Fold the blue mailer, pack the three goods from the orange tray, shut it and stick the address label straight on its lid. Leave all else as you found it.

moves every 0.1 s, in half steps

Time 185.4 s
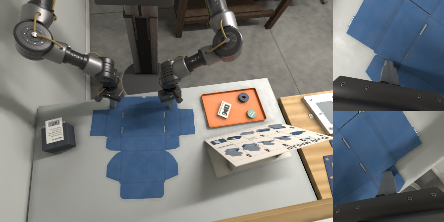C569 R436722338492596474405500532000e396615350 L517722340509596475406500465000e562621360

R427494496500494510500e434508510 L596492514500496490500
R452514500e456524511 L569514513501496493500
R480526497e485528509 L532526505
R507522498e510520503 L497524500
R521510499 L480512497
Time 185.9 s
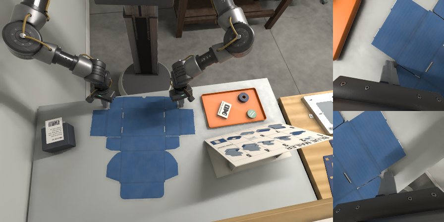C569 R426724338488596474404495529000e388618351 L530724342515596475407504463000e570621363

R529504502 L473504499
R526502500 L473502499
R518500499 L483500499
R517496498 L484496498
R516492499500500487500 L486492499500500513500
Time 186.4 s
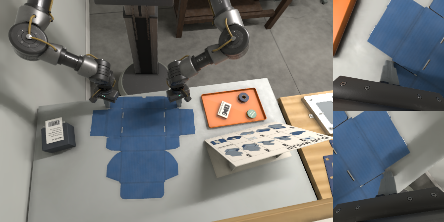C569 R429724338486596474405494529000e392619351 L528724342516595475407506463000e566621361

R514486501501500476500 L486486499499500524500
R514484501501500466500 L484484501499500534500
R517482501502500458500 L482482501498502542500
R522480502502498456500 L477480500498504544500
R524476501499496456500 L476478499497504543500
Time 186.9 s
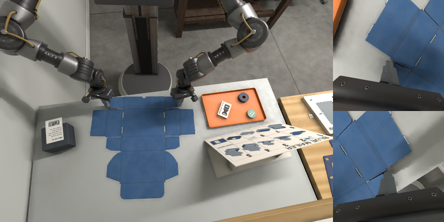C569 R430721338510596475406517529000e372618355 L527721342492596474409483463000e584620370

R533474500499492459500 L468476498497506540500
R527476501499492469500 L474476498495508532500
R536474500497490478500e477494510 L464472497496510522500
R546474500497490485500e502492497 L454474497496510515500
R556480500498490493500 L445482495498510506500
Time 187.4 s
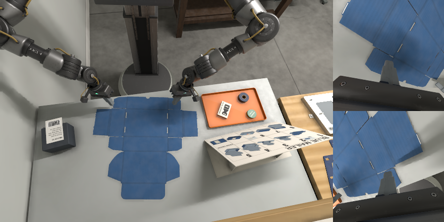C569 R440714338535590476411541521000e364618359 L517714341467590473413460471000e591621376

R560490501497492500500 L440490496497510500500
R563504501496494505500 L437504497496508495500e442504460
R562518502498494509500 L440518499497504490500
R550528504499496512500 L450528499500502487500
R540532501499500514500 L458534498501502486500
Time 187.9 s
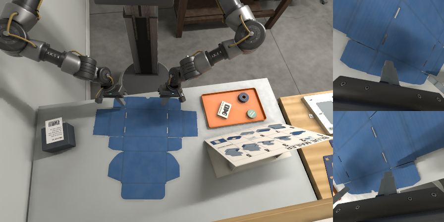C569 R454717338532592476408536516000e378620354 L504717340471592473410464476000e579622368

R541530496499500512500 L458530495501500488500
R546524496499500507500 L453522492501500493500
R534518496 L466518494498500499500
R514516498498500499500 L486516499499500502500
R503510500500500497500 L499510502
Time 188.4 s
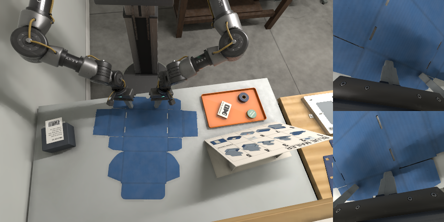C569 R462723337527593475406531516000e390624353 L495723339475593473408469476000e567627364

R496500502500500500500 L504498501
R475476503501502506500 L525476504501498493500
R449456506500504513500e487452490 L549456508501496486500
R431444504501508518500 L567444509502492481500
R428446502501512521500 L572446508502488481500e516440492
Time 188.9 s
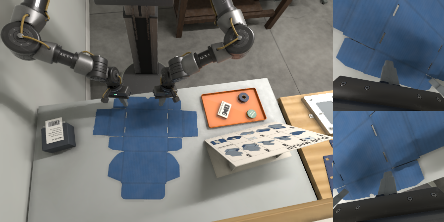C569 R454716338520595475405525519000e387617351 L503716340483595473407475473000e571621363

R452464500 L550464504503490487500
R480486500
hold
hold
hold
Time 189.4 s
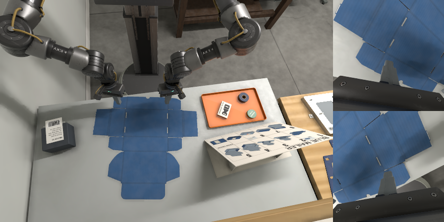C569 R448712338514596475405519523000e385612351 L510712341489596474407481469000e572615362

L538512499500500490500
R494502501500502503500 L576524496500498480500
R466518501501506516500 L598532495500496474500
R436534501499512527500 L596534494500496474500
R422544503499514534500 L585532495500496477500
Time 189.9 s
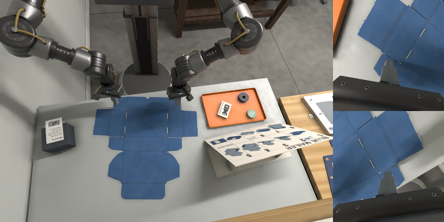C569 R441715338504597474404511526000e388613350 L526717340504596474406495467000e575616364

R425544502500514533500 L571530497500498480500
R450542502500508523500 L544530499500498487500e494512501
R479538501 L516532499
R504524501 L490520500
R520510500 L476508502
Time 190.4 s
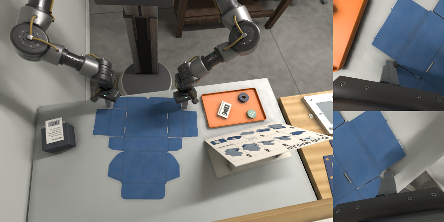C569 R431724339486596474405495532000e393619351 L536724340514596474406504466000e574619365

R529504502 L472504501
R524502501 L476502499
R518500499 L483500499
R517496498501500496500e507492498 L483496499502502504500
R516490499500500487500 L486492499500502513500
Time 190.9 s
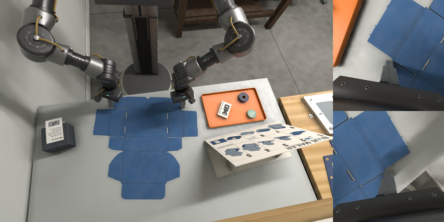C569 R434724339485596474406494532000e397620351 L533724340515595474406506466000e571620363

R514486501500500474500 L486486499500500523500
R513484503500500464500 L484484501499500534500
R516482502499500459500 L482480501500500543500
R522480502500498457500 L477480500500502546500
R526478500500496457500 L476478499500506543500
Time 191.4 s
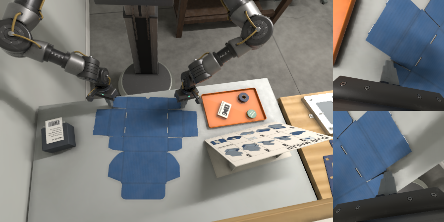C569 R435721339509596474407517532000e377618354 L532721340491596474408482466000e588619373

R533476500499492459500 L467476500498508539500
R527476498497492468500 L471474498495508532500
R535472497497490478500 L463472499497510523500
R544474499497490485500e502492497 L456474498497510513500
R554480499496490495500e529492485 L448482498496510505500e474496478
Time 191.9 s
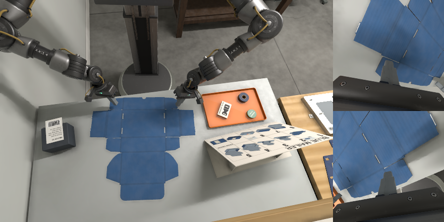C569 R444715339534591475412540525000e366619358 L523715339467591474412460474000e595619378

R561490499497492500500e552498479 L440492499497508500500e463498469
R565502498496494505500e568506477 L436504498498508496500e448506462
R560518501498494509500e578512477 L440516499497506490500e439514461
R550528501499496512500e580514481 L449528501497502488500e435518462
R541534499500500513500 L460534499498500486500
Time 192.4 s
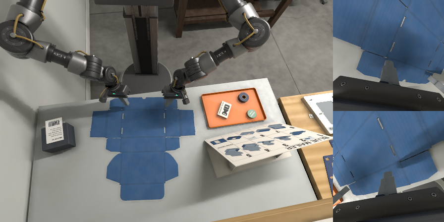C569 R458717338531592475409536519000e383620353 L508717339470592474409464479000e582621369

R541530496499500512500 L460530497500500490500
R545522494499500507500 L454522494501500493500
R534518496 L465518496500500497500
R515516497500500497500 L484514498499500502500
R501510498500500497500 L498510499
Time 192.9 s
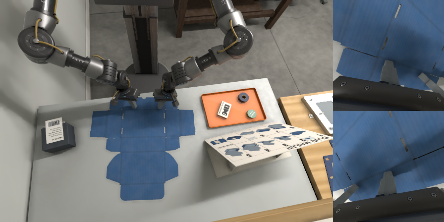C569 R467723337526593475407532519000e395624352 L500723338474593474407469479000e571625365

R494500501500500500500 L504500501
R475476506499502507500 L526476505502498494500
R451454508500504513500 L549454508501496486500
R431442507501508518500 L566442506502492481500
R428448505502512520500 L570448504502488481500
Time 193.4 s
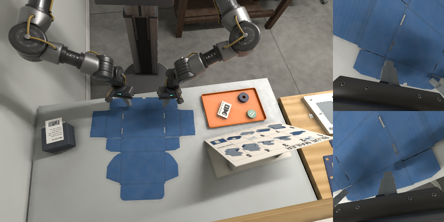C569 R458716338519595474406525522000e392618351 L508716339481595474406475477000e575619365

R452466500502510514500 L550466501501490486500
R478486498 L523486500e499478494
hold
hold
hold
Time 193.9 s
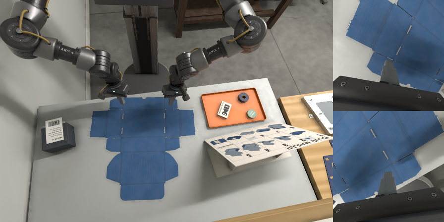C569 R452712338512596474405519526000e391614350 L514712339488596474406481473000e576614364

R464512497500500510500e498492499
R426524494500502520500 L506502502501500498500
R405532492500504526500 L533518503501494486500
R402534492500504526500 L565534505501488473500
R412532492500504523500 L579544506500486467500
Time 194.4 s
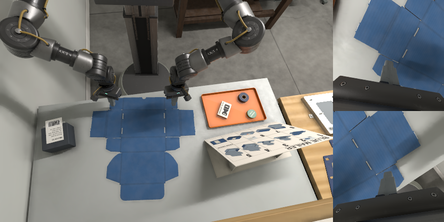C569 R436717337497597474404505528000e388614350 L521715340498597474406490469000e574615364

R426532494500502520500 L576544506500486467500
R458530498500502513500 L549542505500492477500
R484530501 L520538503
R510520500499500502500 L492526501
R523508500 L477510500
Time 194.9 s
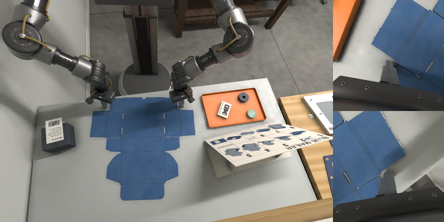C569 R426724336487596474405495529000e388618351 L531724341515596475407505463000e570621363

R530504501 L473504499e473502489
R526502500 L476502499
R517500498 L481500498
R516496499501500496500 L481496498501500506500
R514492498501500486500e479488501 L484492498500500513500
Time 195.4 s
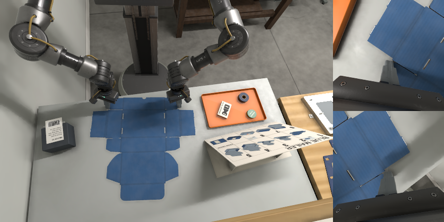C569 R430724336486595474405494529000e392619351 L528724341516595475407506463000e566620361

R514486501501500476500 L486486499499500524500
R514482501501500466500 L486482502499500534500
R518482504502498458500 L482482501498502542500
R522480502502496456500 L477480500498504544500
R524478501502496456500 L476478499498504544500
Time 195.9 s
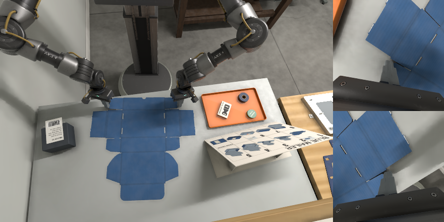C569 R430721336510596475406517529000e373617355 L527721341492596474409483463000e584619370

R533474500501494460500 L467474497497506540500
R526476500499492469500 L474474498495508532500
R536474500497490478500 L464474497496510522500
R544476502497490485500 L456476498496510515500
R556480500495492494500e529494485 L444482497495510506500e476494479
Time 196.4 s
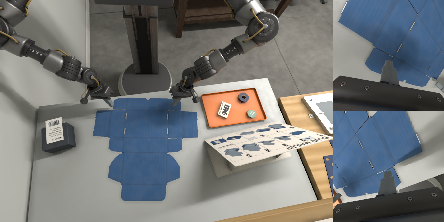C569 R439715337534591476411540522000e362618360 L518715340468591473413460470000e592620376

R561490499496492499500 L440490496497510500500e457496467
R563504501498492506500 L437502497498508493500
R560518501498494509500 L440516496499504492500
R552528502499496512500 L448528498499502489500
R539532502499500514500 L460534499500502487500
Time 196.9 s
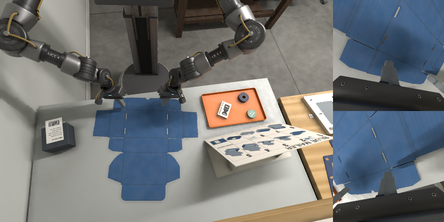C569 R454717337532592476408536516000e378620354 L504717339470592473410464476000e578622367

R541528499499500512500 L458530495500500487500
R546522496499500507500 L455522493
R535518497 L465516493
R514516498500500497500 L485516496499500502500
R503510500
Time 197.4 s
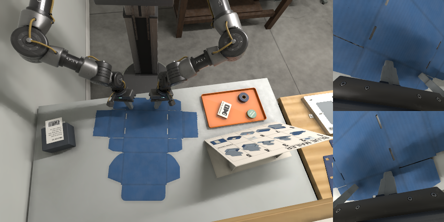C569 R462723336527593476406532516000e390624352 L495723338475593473408468476000e567626363

R494500501500500500500 L506500502500500500500
R475476503499502507500 L526476505502498494500
R449454506502504514500e487450490 L551456509503496487500e516452492
R431444504501508518500e484436488 L568444510502492481500e519438492
R428446502501512521500 L571446507503490480500e515438491
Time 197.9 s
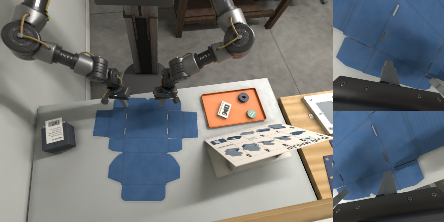C569 R454716337520595475405525519000e387617351 L503716339482595473407475473000e570619363

R450464499 L549464502503490487500e508462496
L522486502
R496500499
hold
L500500500
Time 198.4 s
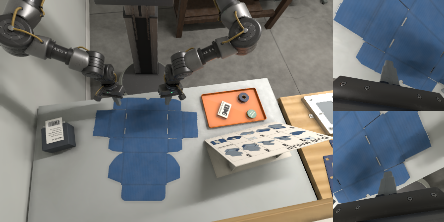C569 R448712337513596475404519522000e386612350 L510712340489596474407481469000e572614362

L520506500501500493500
L555518497499498484500
R482510501499504507500 L585528495500498477500
R450526502498510522500 L598534495501496476500
R426540504500512533500 L593532494501496476500
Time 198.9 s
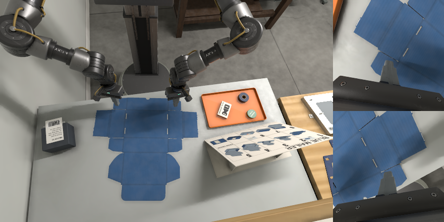C569 R443714337507596474404513525000e387612350 L524716339502597474406493467000e574615364

R422544503500514536500 L581532497500496477500
R436544501499512527500 L558530497499498484500e499508502
R463542502499506514500 L530532498499500492500e494514501
R492532501 L501524498500500497500
R516516502 L482514501
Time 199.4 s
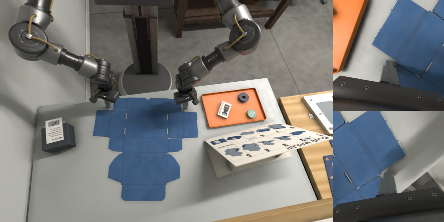C569 R431724337487596474405496532000e393619351 L536724338513596474406504466000e574618364

R526504500 L474504500
R527504501 L472502501
R523504500 L476502499
hold
hold
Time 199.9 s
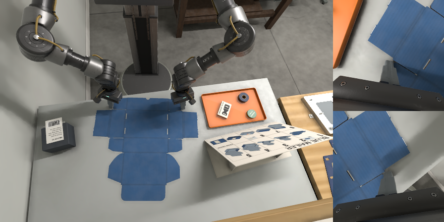C569 R434724337485595474406494532000e397620350 L533724339515595474406506466000e570619363

hold
R514500501 L487500497
R513498500501500496500 L487498497
R513496500 L487496497
R513494500 L487494497
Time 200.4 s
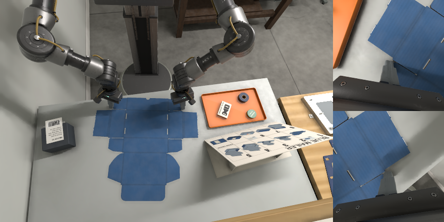C569 R434724337485595474406494532000e398619350 L533724338515596475406506466000e570619363

R513492500 L486490499
R513490500 L487490500
L487492500
hold
hold
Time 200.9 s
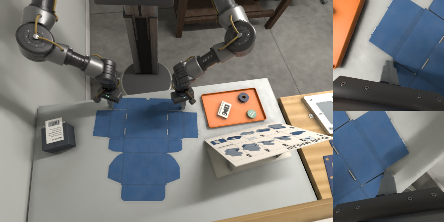C569 R434723337485595474406494533000e397619350 L533723338516595474406506466000e570618362

hold
R514494501500500490500 L484496501500500510500
R514492501499500482500 L484492501499500517500
R514490501499498472500 L484490501499502527500
R516488502500498464500 L482488501500502536500
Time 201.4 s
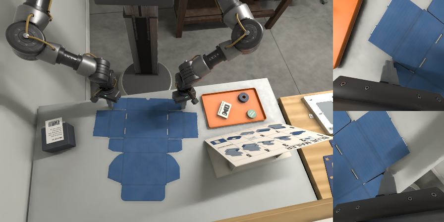C569 R434722337495596474405504532000e391618351 L533722338506596474406496466000e576617365

R517486501501500463500e409492516 L482488501501500538500
R517488501501500463500 L482488501499500537500
R518488499500498467500 L480488500498504532500
R520490500499496472500 L478488498498506529500
R518492499500496480500 L481492498500504520500
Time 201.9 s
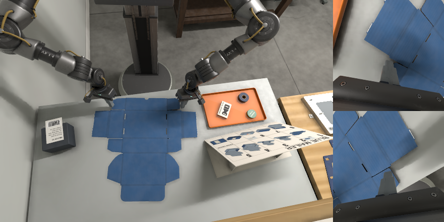C569 R437719337520595474409527531000e372618355 L530719338481595474409473468000e591618375

R508498499500498490500
L498500499
L500500500499500502500
hold
hold
